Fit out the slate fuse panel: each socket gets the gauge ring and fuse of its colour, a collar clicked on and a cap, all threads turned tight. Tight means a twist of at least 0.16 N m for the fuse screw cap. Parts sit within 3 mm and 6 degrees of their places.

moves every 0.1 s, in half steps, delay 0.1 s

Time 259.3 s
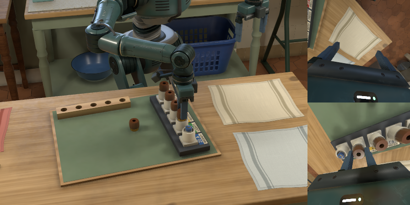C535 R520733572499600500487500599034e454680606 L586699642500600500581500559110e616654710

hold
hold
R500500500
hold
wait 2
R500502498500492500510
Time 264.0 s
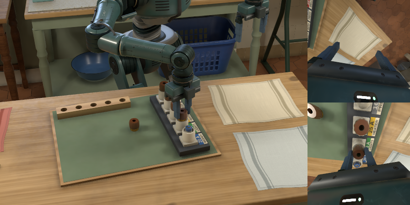C535 R520734572500600500582500557034e454680606 L586699642500600500581500559110e616654710

R500500500500570500500
R500500500500596500500
R500500500500610500500
R500500500500612500500
R500500500500614500500
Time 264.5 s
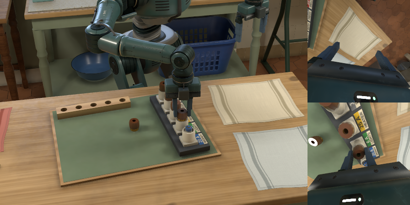C535 R520734572500600500600500494034e454680606 L586699642500600500581500559110e616654710

R500500500500612500500e498492500
R502500500500612500500
R502500500500614500500
R502500500500612500500
R502500500500612500500
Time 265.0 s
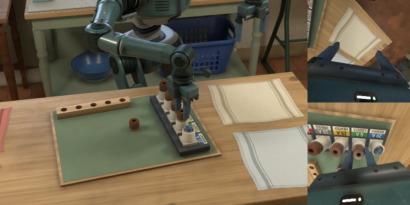C535 R520734572499600500546500411034e454680606 L586699642500600500581500559110e616654710

R502500500500614500500
R502500500500612500500
R502500500500612498500
R502500498500614498500
R502500498500612500500
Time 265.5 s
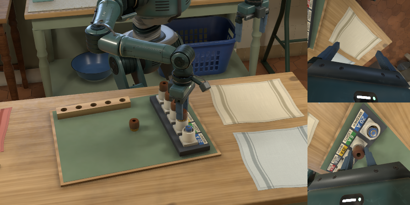C535 R520734572499600500448499414034e454680606 L586699642500600500581500559110e616654710

R502500498500614500500
R502500498500612498500e498498500
R502500498500614500500
R502500498500612500500
R502500498500612498500
